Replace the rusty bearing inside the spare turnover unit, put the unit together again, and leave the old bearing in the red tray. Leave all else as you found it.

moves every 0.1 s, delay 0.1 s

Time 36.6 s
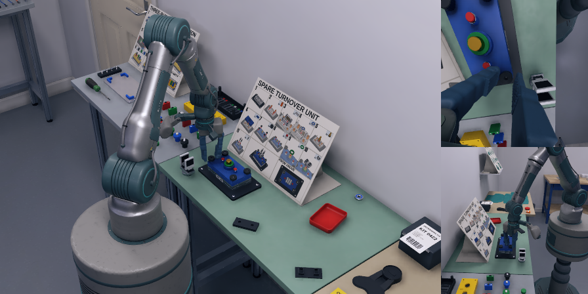C535 R480816689500600499400500509029e458673640

R503499506501559500500
R505499506501560500500
R506499504500560499500
R507499502500559499500
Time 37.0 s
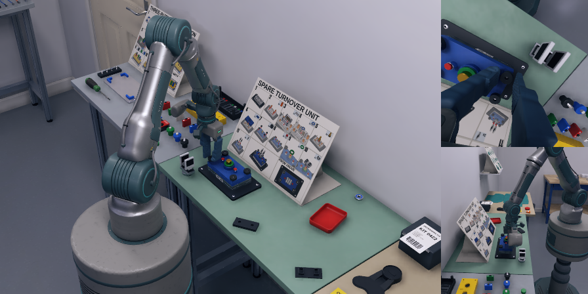C535 R482816692500600499445501584029e459674641

R508499500501559499500
R508499498501560499500
R507501497500560499500
R506502496500559499500
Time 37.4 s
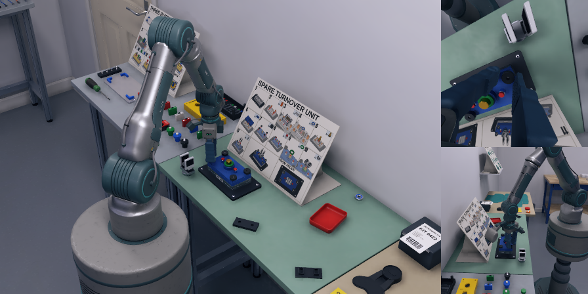C535 R486816692500600499531501595029e461675641

R506502495500559499500
R504502493500559499500
R502502493500555499500
R501501495500535499500
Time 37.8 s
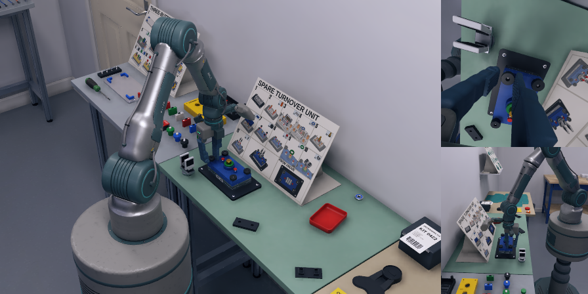C535 R488818689500600500593500538029e462675641

R500499498
R500498499500501500500
hold
hold
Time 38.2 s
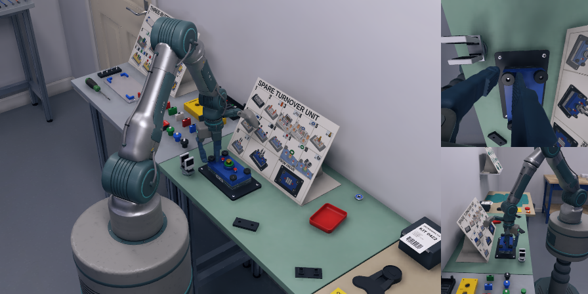C535 R488817689500600500596500527029e462675641

R499499499500500500471
R498499499500496500500
R497499500500475500500
R496499502500453500500
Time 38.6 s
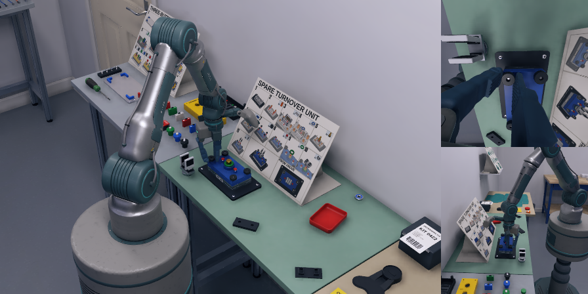C535 R487817690500600500591500541023e462675641

R495499502500443501500
R494499502500441501500
R493499500500440502500
R493499499500441502500
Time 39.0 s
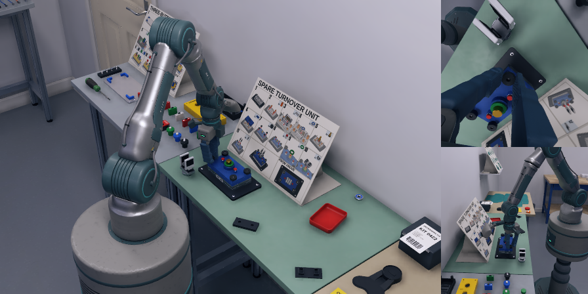C535 R486817691501600500528499596023e461675642

R493499497499441502500
R493499496499441501500
R494499494499441501500
R494499493499441501500
